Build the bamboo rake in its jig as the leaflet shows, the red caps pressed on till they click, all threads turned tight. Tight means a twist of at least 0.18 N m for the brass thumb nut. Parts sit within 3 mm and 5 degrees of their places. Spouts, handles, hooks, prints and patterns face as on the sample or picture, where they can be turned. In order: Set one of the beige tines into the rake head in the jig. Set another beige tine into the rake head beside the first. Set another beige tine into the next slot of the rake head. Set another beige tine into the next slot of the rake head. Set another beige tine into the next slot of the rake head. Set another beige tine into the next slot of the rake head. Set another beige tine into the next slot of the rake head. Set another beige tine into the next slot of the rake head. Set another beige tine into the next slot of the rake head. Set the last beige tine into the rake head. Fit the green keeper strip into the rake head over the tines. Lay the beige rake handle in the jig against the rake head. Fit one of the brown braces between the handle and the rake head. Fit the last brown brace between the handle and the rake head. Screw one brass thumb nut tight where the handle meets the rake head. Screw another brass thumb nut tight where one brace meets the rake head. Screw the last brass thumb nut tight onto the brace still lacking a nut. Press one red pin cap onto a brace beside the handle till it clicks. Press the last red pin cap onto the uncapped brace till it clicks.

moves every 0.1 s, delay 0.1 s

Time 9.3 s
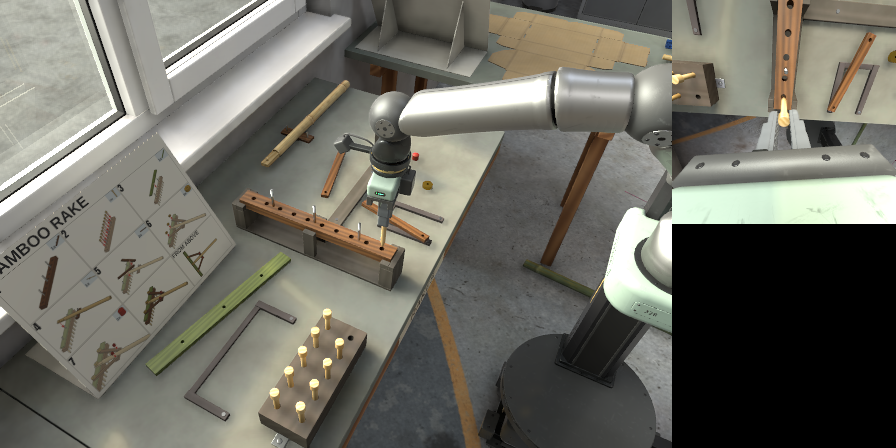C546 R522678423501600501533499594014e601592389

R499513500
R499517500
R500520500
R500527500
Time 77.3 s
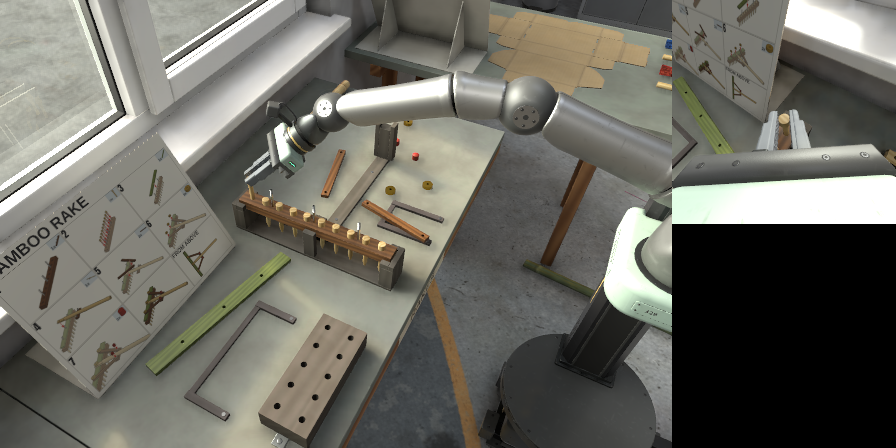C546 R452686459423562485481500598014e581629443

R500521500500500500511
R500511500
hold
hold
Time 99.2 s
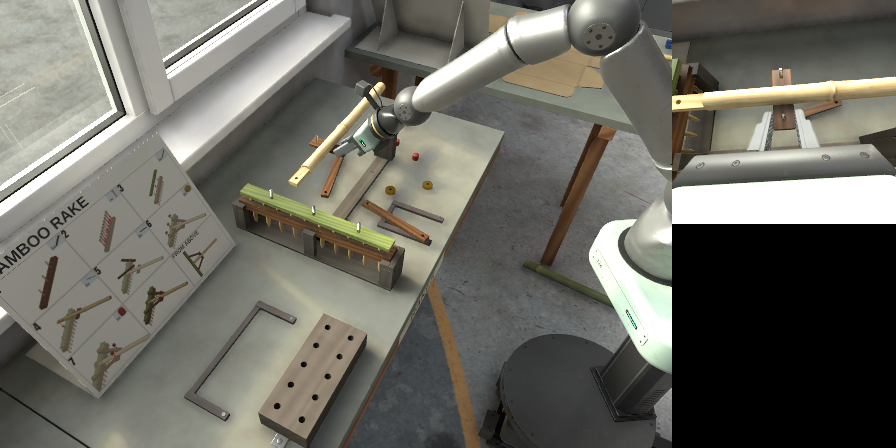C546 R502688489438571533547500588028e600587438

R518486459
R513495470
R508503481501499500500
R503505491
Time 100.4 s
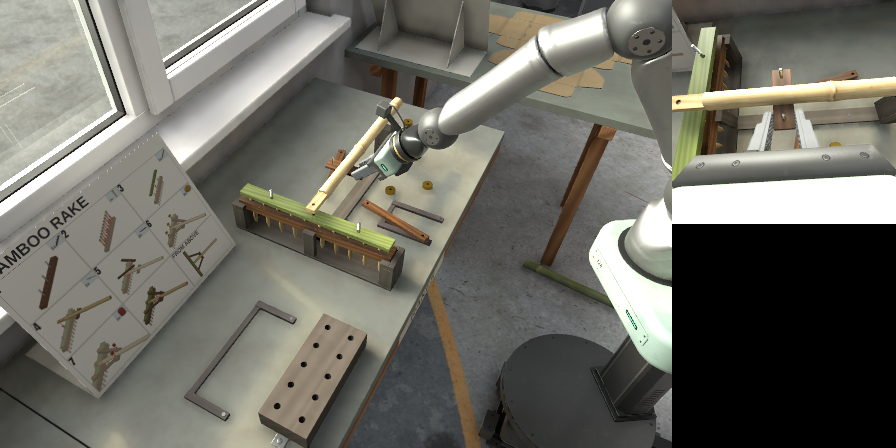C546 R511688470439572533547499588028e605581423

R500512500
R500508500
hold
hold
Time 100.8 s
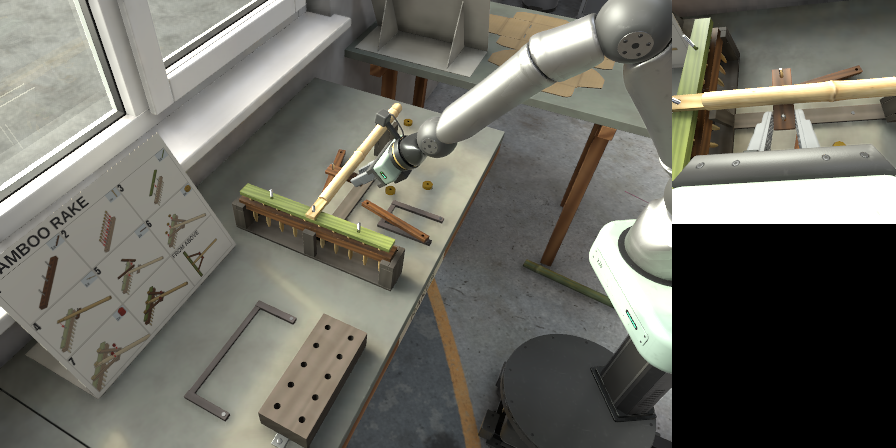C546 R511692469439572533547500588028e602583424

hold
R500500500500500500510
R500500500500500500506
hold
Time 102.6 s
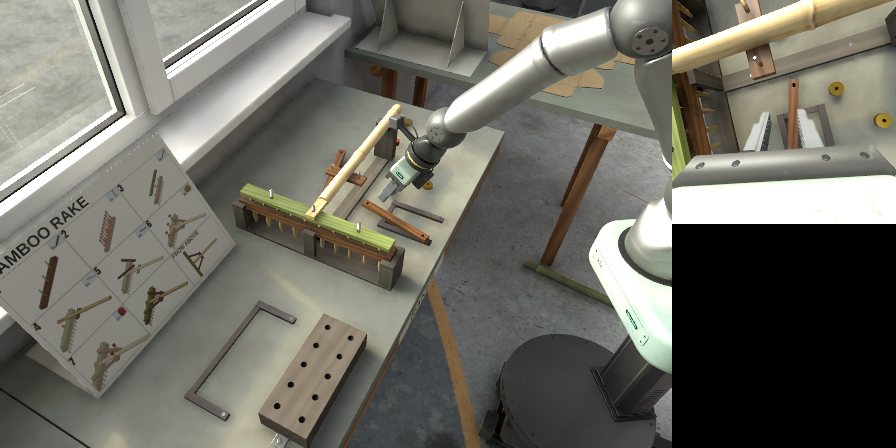C546 R528700463461590517562512578034e606580422

R508519496492504495500
R504514498494502497500
R501508499497501498500
hold
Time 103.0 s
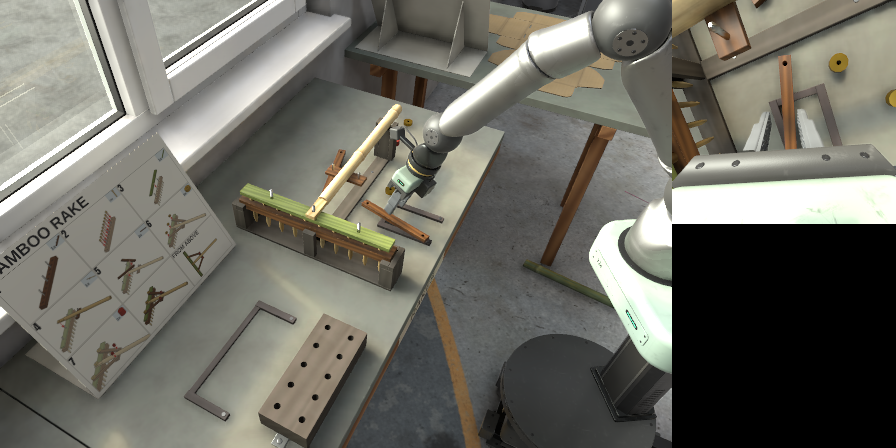C546 R532707461468594508567516573034e602583427

hold
hold
R501510500501500498500
R501519500503500497500
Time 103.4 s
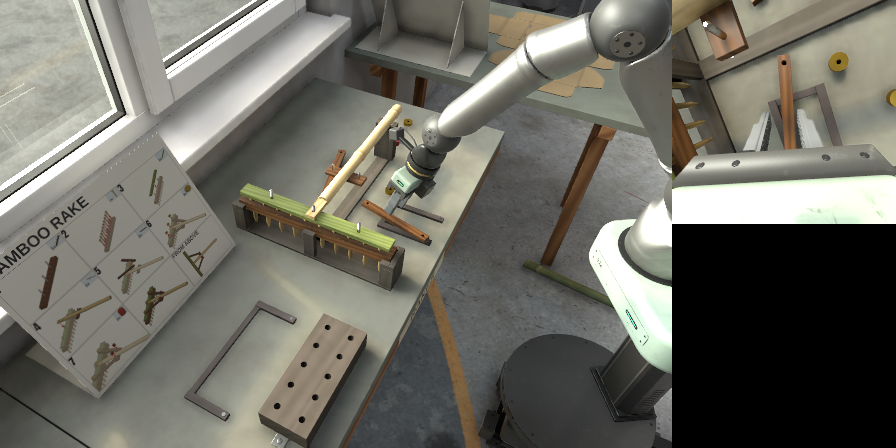C546 R532708461469595509567516573034e602584427

R500521499503500498500
R500517499
R500510500
hold
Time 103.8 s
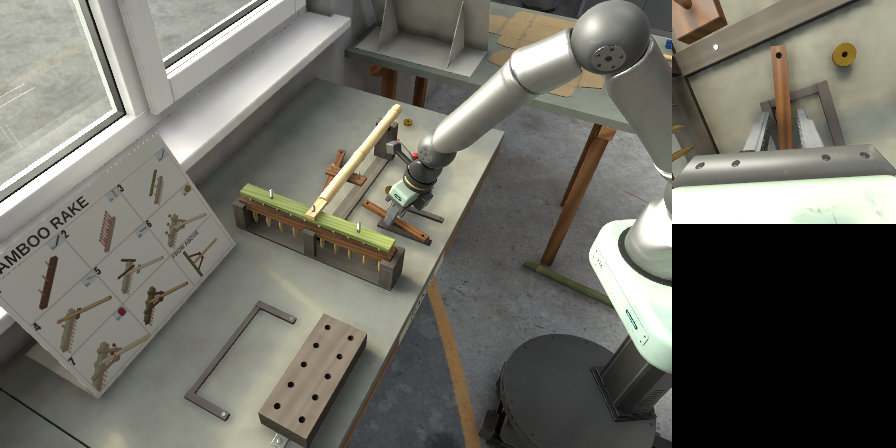C546 R532716461472595511567511573034e596588426

R500500500
R500500500500500499466
hold
hold
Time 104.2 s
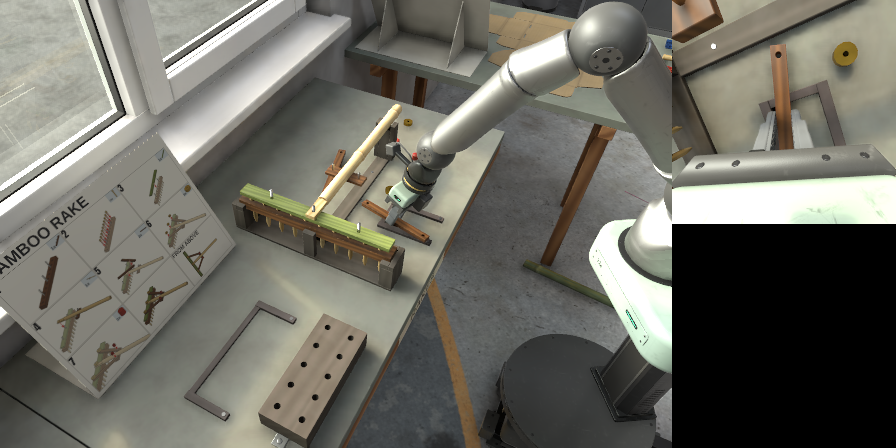C546 R532716461472595511568511573018e596589426

hold
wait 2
R504491498
R509481495500499500500
R516473492501495500500
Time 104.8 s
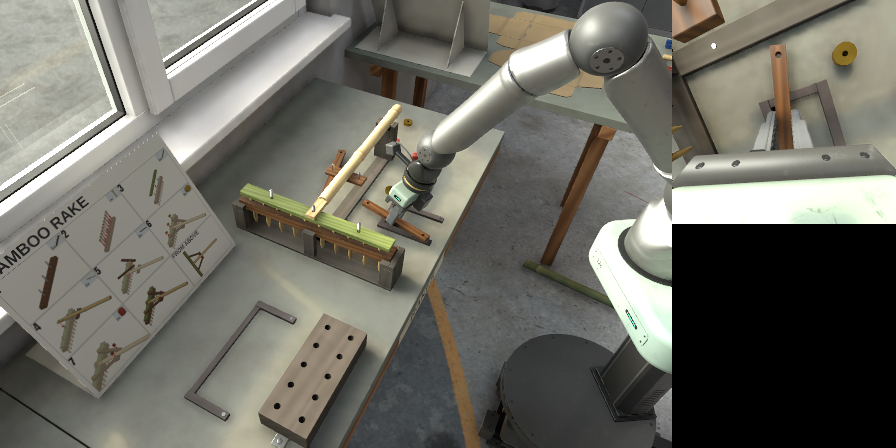C546 R532715461472595511568511573018e597588425

R521469491501490500500
R519464492501486500500
R514462494501484499500
R507465496501483499500
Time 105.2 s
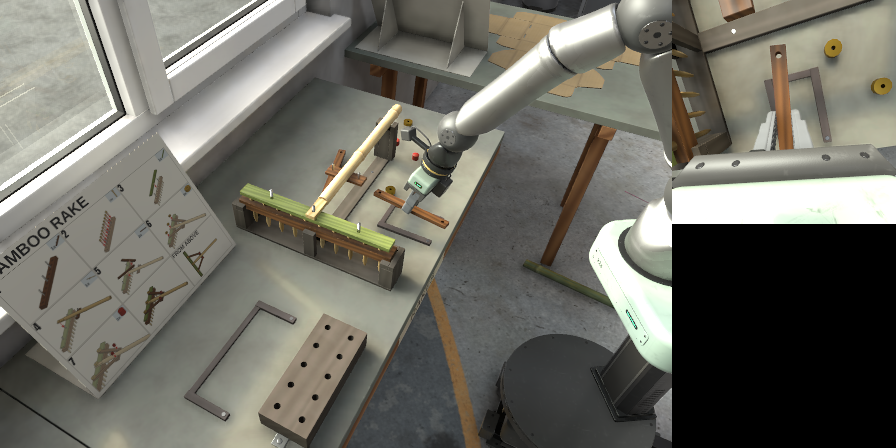C546 R540701457470595509557510582018e610577423

R500468498501482499500
R491474500502482500500
R482480501502482500500
R472487503501482500500
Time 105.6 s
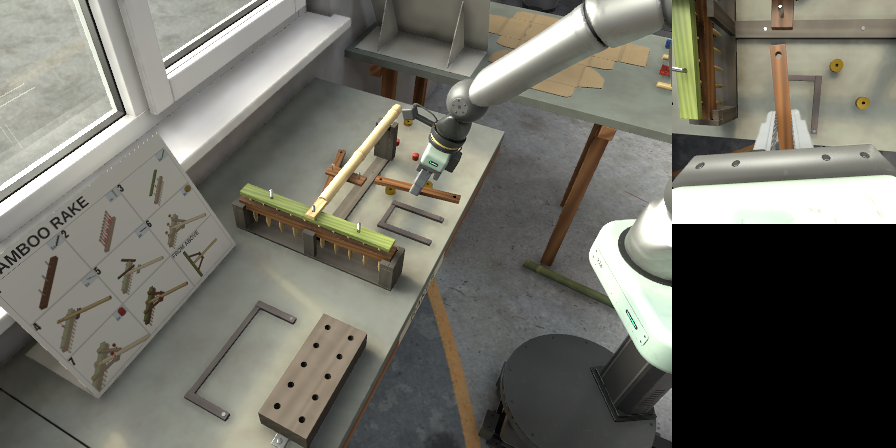C546 R540687456469595503533508594018e620572425

R465492504501483500500
R461495505501483501500
R459497505501482501500e472518510
R457498506501482501500
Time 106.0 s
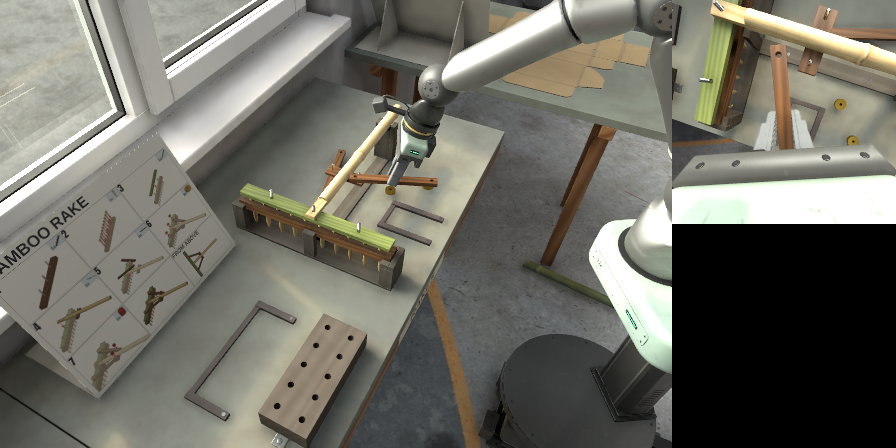C546 R526683458470595496506506600018e613576429

R457497505502483501500
R459497506502483501500
R458497505501483501500
R458498506501483501500
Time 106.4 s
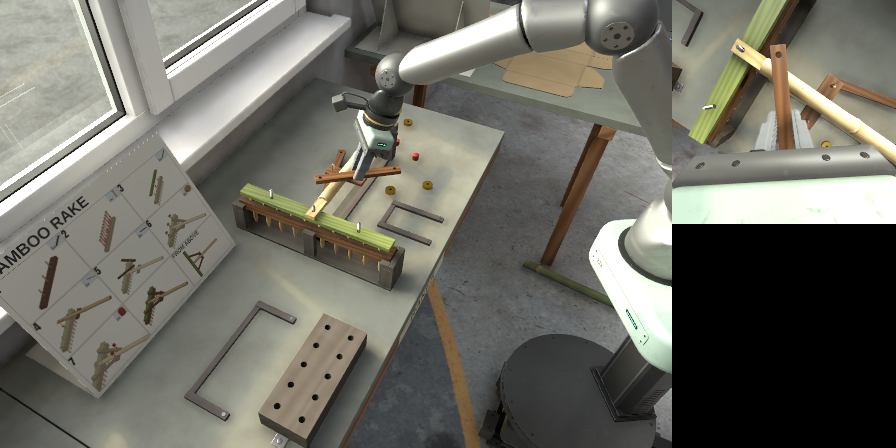C546 R507681460471595490479503598018e600587434

R459499506501482501500
R460501506501483501500
R463504507501485502500
R472505505501488502500
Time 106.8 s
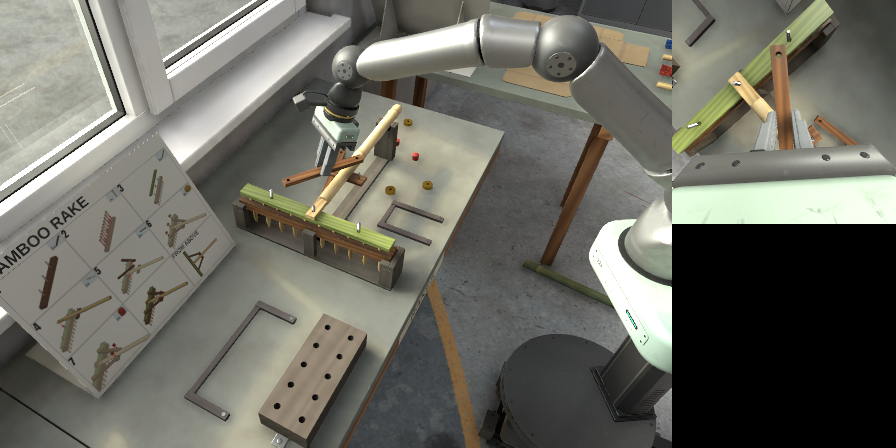C546 R489681463474595484453502588018e587603442

R481504504501491501500
R489502502
hold
R500499500500500501500
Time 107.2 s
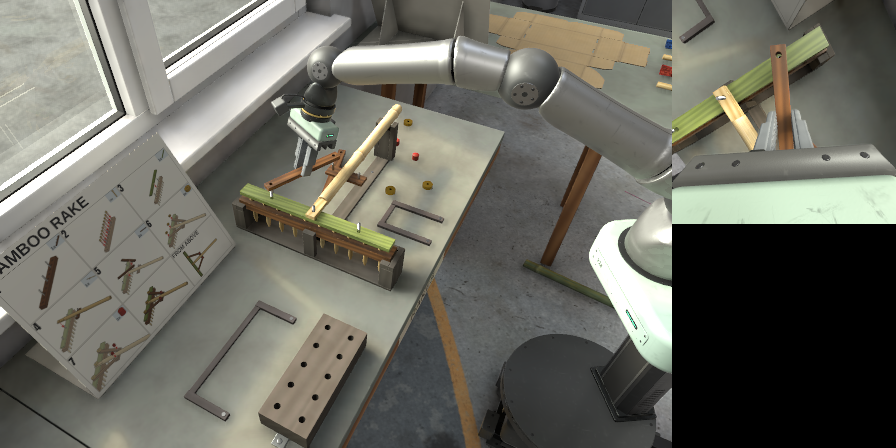C546 R480683465476595482442500581018e579617445

hold
hold
R500505500
R500509500
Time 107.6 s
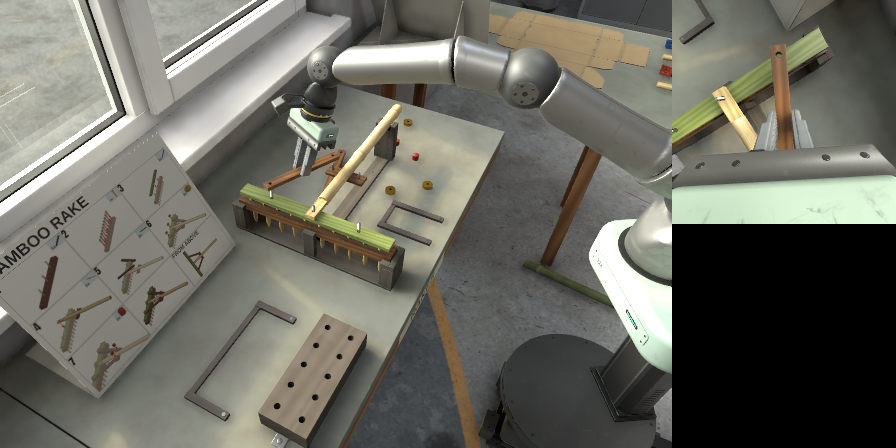C546 R480683465475595482442500581018e580616445

R500511500
R501512500
R500513500
R500513500
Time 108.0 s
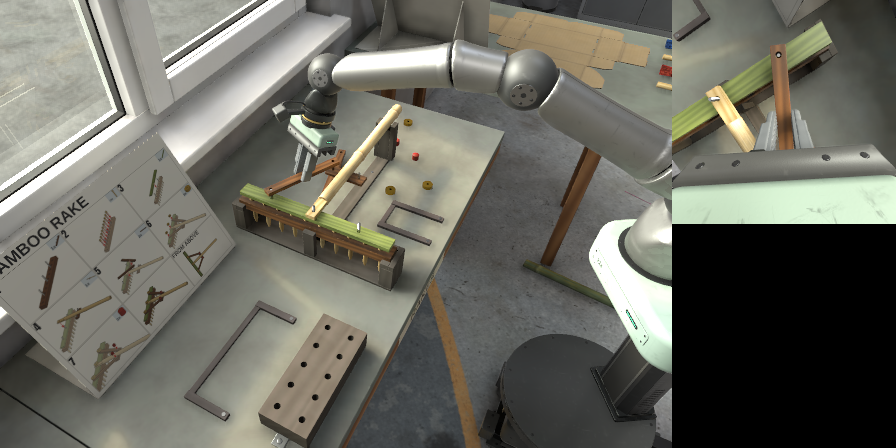C546 R480688465475595482442500581018e579617446

R500508500
hold
hold
R500500500500500500510
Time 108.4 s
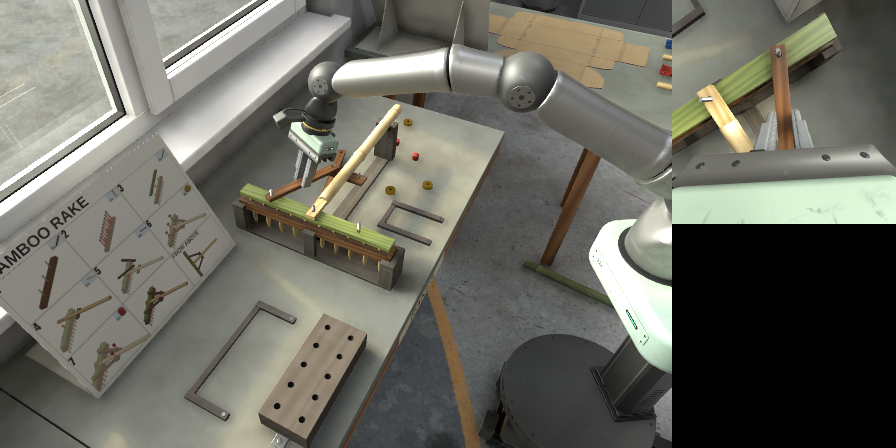C546 R480691465475595482442500581018e579618446

hold
hold
hold
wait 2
R500491501501499499500
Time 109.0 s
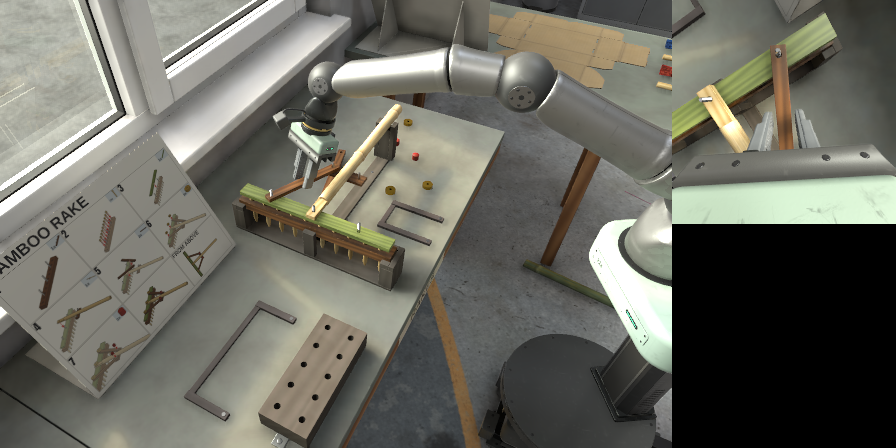C546 R480691465475595482442500581028e579618446

R501482502502497497505
R504481508505492495500
R508487516508489494500
R511497525509488493500
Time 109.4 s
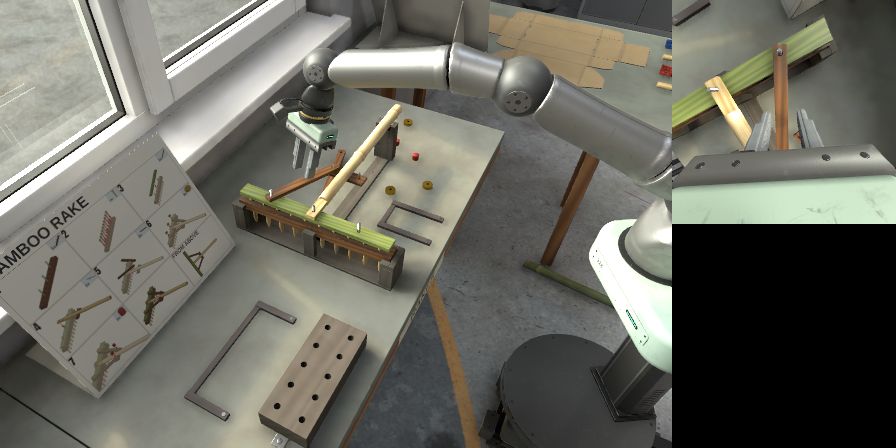C546 R481685467481597486435499576033e578620446

R513504532510487493500
R514510536510487493500
R515509536510487493500
R514510536510487493500
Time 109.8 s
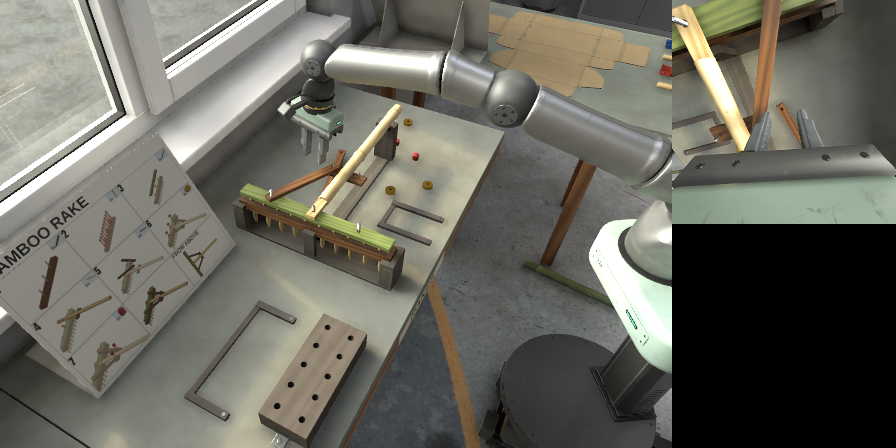C546 R487686482494600498421496561033e576628449

R514509537511487494500
R514509537511487494500
R514508537511487494500
R513513537510487493500
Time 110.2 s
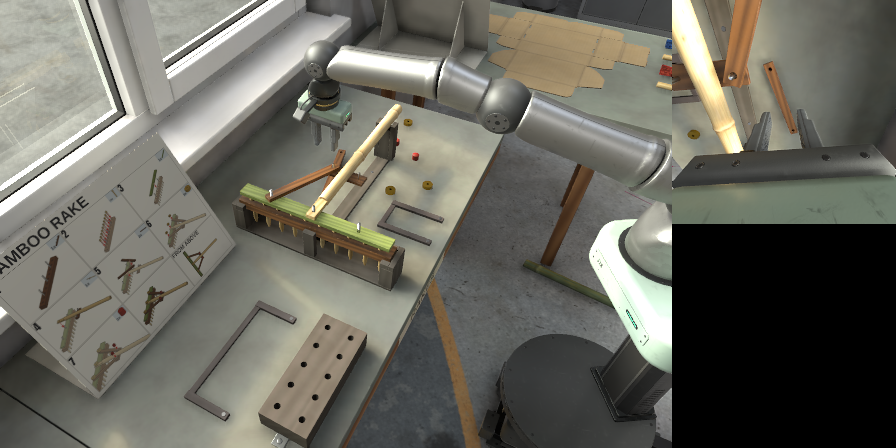C546 R494690498502599514410496544033e575635453

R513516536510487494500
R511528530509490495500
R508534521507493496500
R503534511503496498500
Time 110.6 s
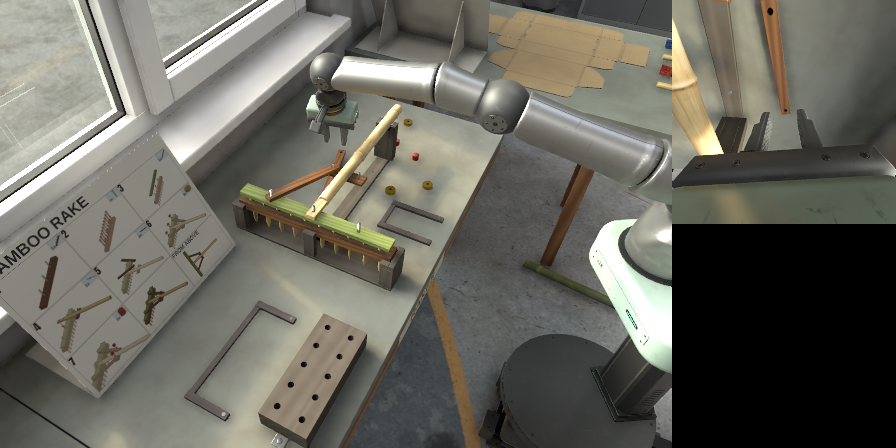C546 R499700512507596528404499527033e576636455

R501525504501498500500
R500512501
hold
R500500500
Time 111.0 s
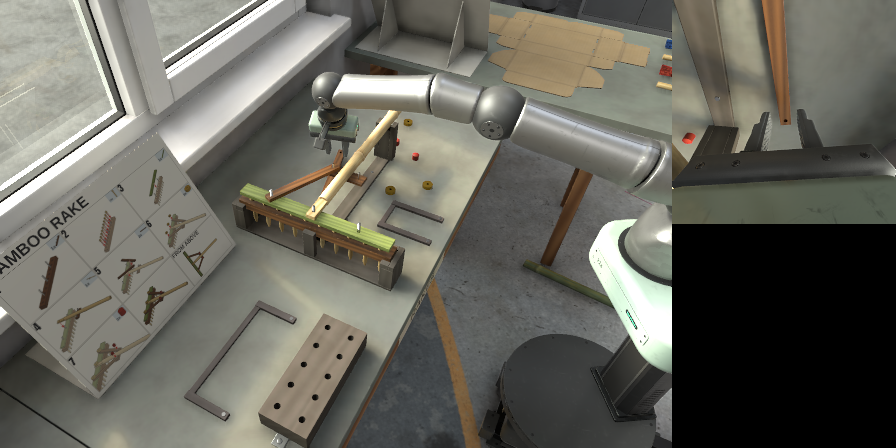C546 R500709514507595530403500524033e575640456

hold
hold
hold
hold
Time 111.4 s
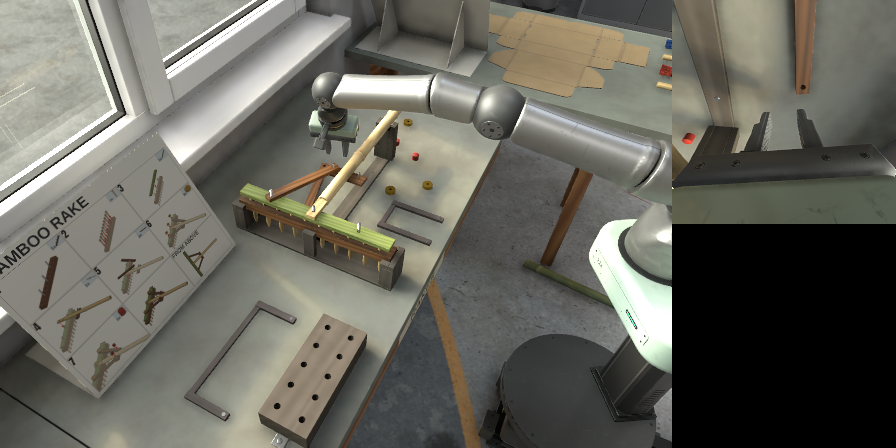C546 R500709514507595530403500524033e575640455

hold
R499500499500500500495
R495500494498500502500
R491500487495500505500
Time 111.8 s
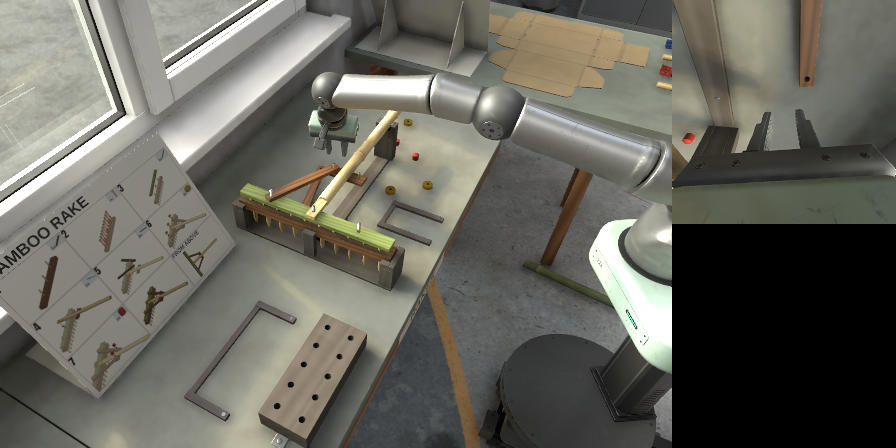C546 R499709514507595529403499524028e575640455

R486500480492499508500
R481500475489499511500
R480500473488499512500
R481499475489499511500
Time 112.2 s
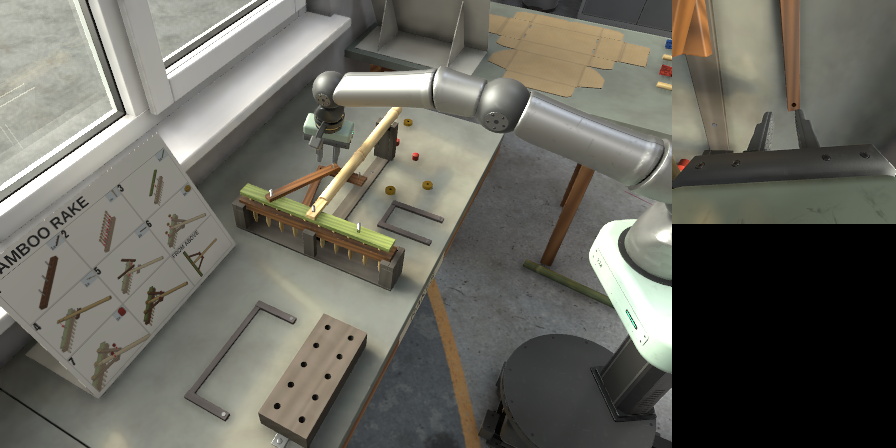C546 R492709504493598516404489524028e576636455

R484499480492499509500
R490500486494499506500
R495499493
R498499498499500501500
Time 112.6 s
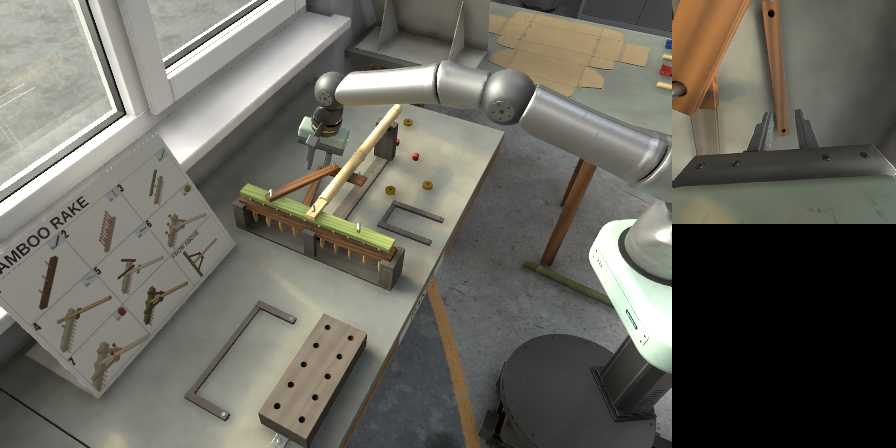C546 R487709497482598505405481524028e577632456

hold
hold
R501510501
R501520501
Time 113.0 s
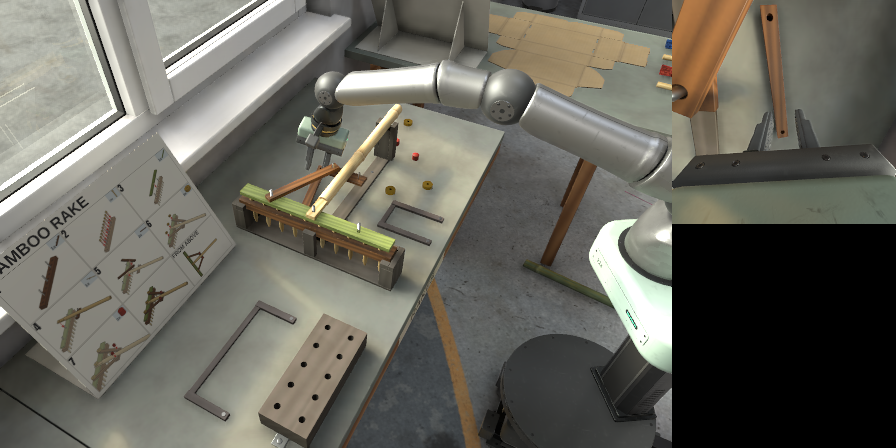C546 R486709496481598505405481524028e577632456

R500523500
R500518499
R500510500
hold
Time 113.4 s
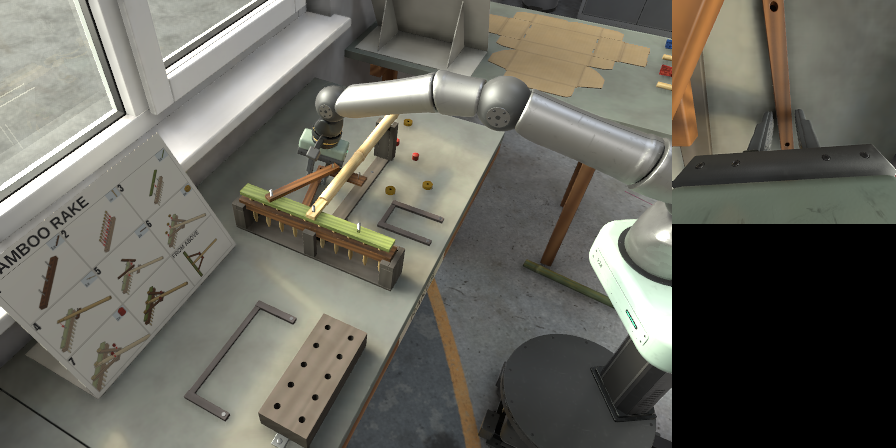C546 R487718496482598505405481524028e576636457

hold
R500500500500500500472
hold
hold
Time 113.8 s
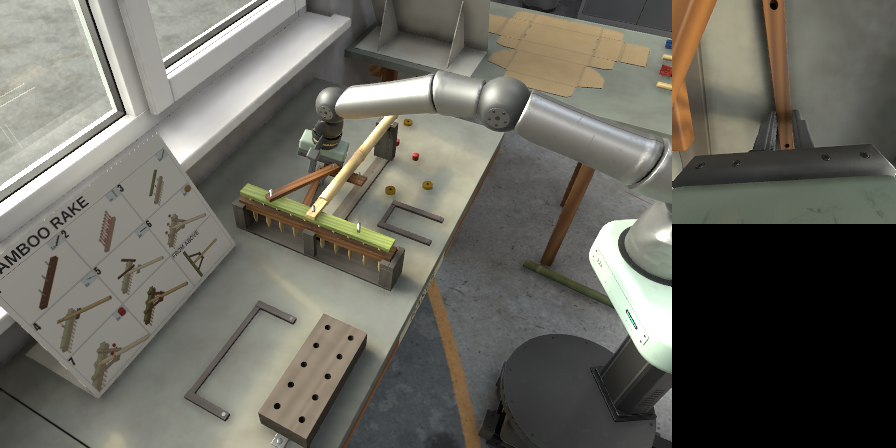C546 R487718497481598505405481524019e576636457

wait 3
R502493504
R506485511
R512481523
R516480531
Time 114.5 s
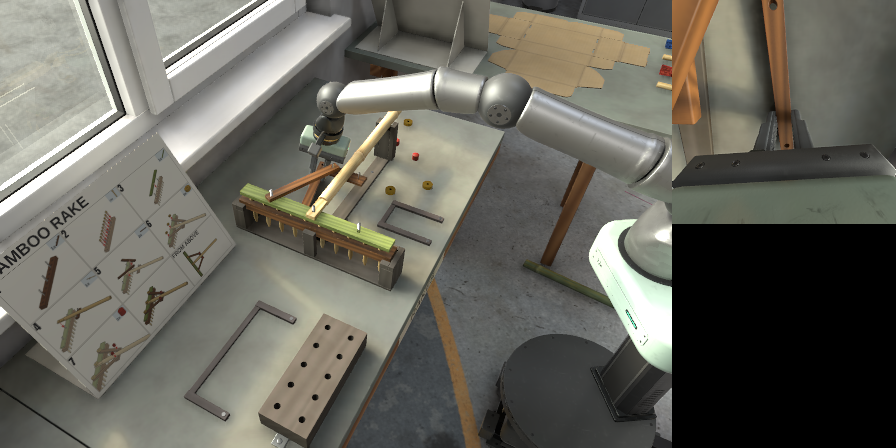C546 R488715499482598505405481524018e577634458

R512468522
R504453507
R500447500
R501448499
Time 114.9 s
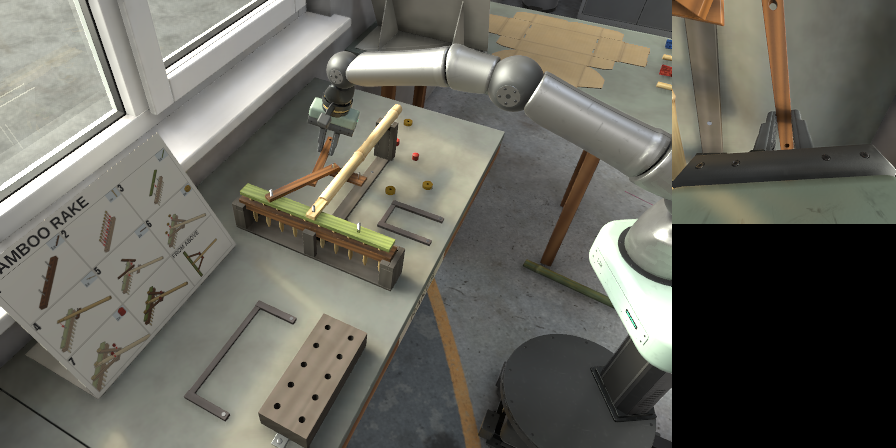C546 R492700507481598505405481524018e582627462

R502449494500499500500
R505452486500498499500
R510467472499497499500e510461479
R516484459499495499500e516451472
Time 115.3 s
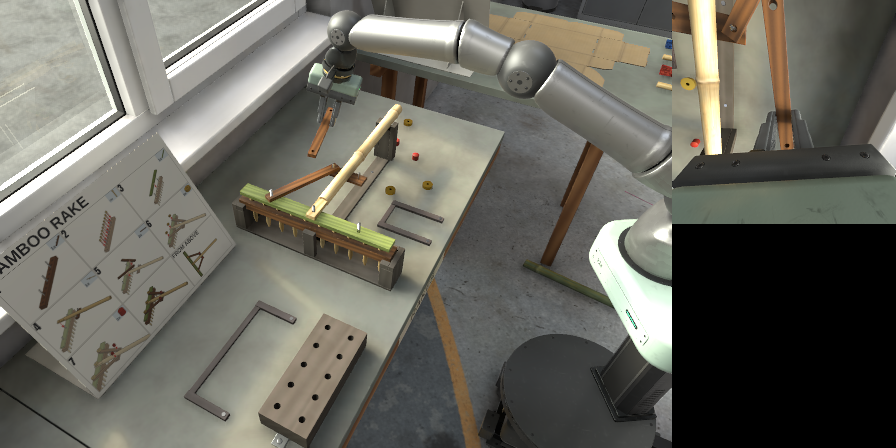C546 R494678505482598505405481523018e584619459

R519498453500494498500
R519508453500494498500
R518512452500494498500
R519512452500494498500
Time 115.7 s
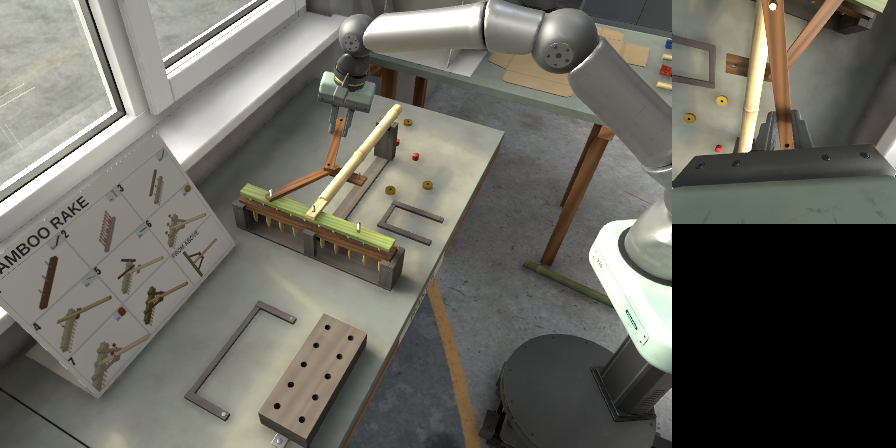C546 R501675485483599503403483515018e592599447

R519512453500494498500
R517512456499495499500
R513509466499496499500
R509506477500497499500
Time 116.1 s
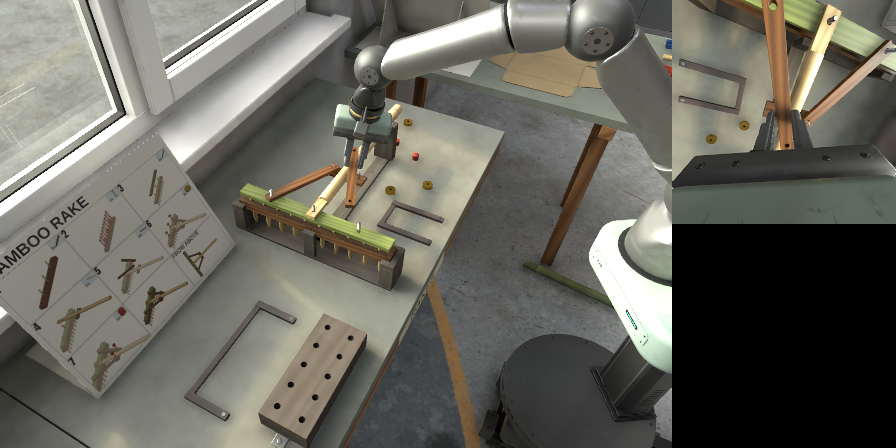C546 R509681464485599502401485507018e598589438

R505503488500498499500
hold
hold
hold
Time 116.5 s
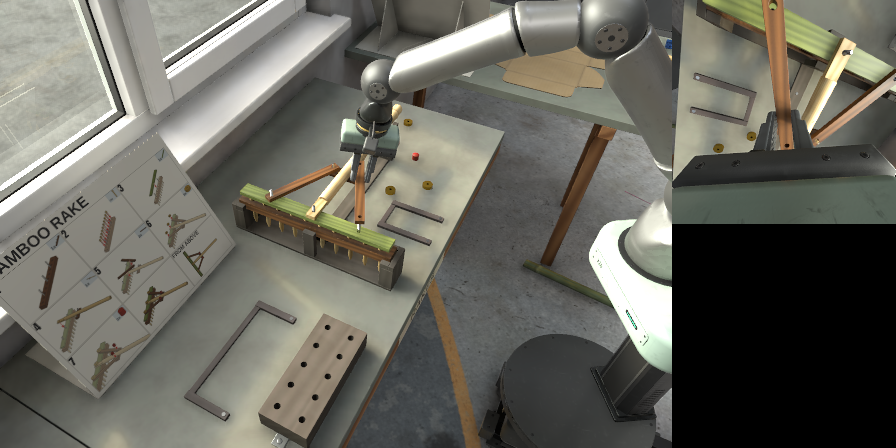C546 R511682458486599501401486503018e599587435

R499503500500500498500
R499506500500500497500
R500507500
R500506500500500499500
